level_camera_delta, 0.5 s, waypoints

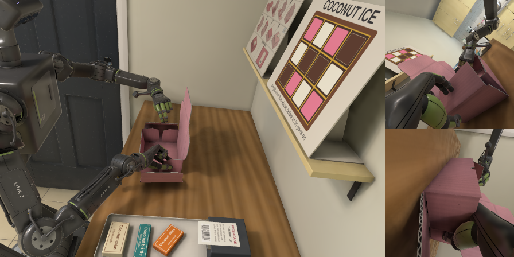R -27 659 809, 85 49 19, -16 -10 98, 0, tips 14 36 125, 24 49 123, 5 49 123, -10 43 56, -22 42 51. L -76 608 1065, 37 77 -52, -14 60 79, 51, tips 15 -14 125, 24 -79 126, 6 -80 126, -10 -40 66, -21 -39 60. Base. Camera 706, 5 51 86, 100 -10 0

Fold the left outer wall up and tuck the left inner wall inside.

R500508499500500498501t507533485i496489494m499486491r500500500l501500501 L509509447515500503501t500500500i500500499r500500500l500500500 B500500500
